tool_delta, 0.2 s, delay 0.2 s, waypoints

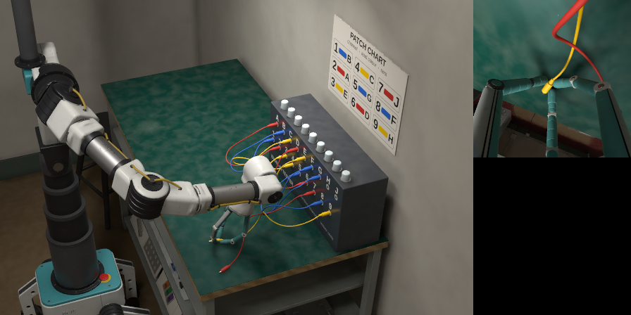R -53 1479 1586, -41 91 1, 14 7 -99, 13, tips 0 -16 199, 6 5 196, -13 8 200. Base. Camera 1489, 0 59 81, 100 0 0

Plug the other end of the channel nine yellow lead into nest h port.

R502500514500499499488t500508498i496496499m513492496 B500500500
